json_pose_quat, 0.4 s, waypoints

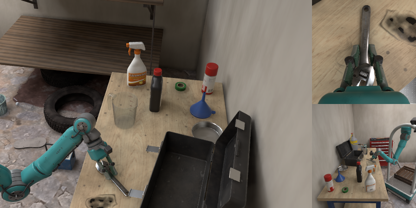R 806 -290 26, 7 -62 -78, -99 -11 0, 22. Camera 386 -958 1097, 52 54 -66, 76 -65 6
{"arm": {"position": [0.806, -0.290, 0.026], "rotation": [0.220, 0.701, -0.632, 0.247], "gripper": 0.022}}

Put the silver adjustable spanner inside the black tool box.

{"arm": {"position": [0.789, -0.259, 0.178], "rotation": [0.199, 0.756, -0.492, 0.384], "gripper": 0.000}}
